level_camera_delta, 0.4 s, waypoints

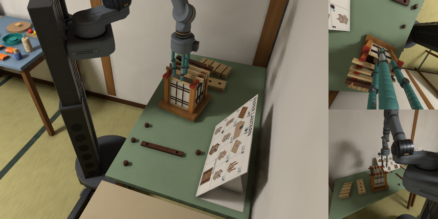R 81 728 1015, 0 100 1, -79 0 -61, 47. Base. Camera 999, 0 69 73, 100 0 0

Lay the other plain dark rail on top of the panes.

R455578385499526500504
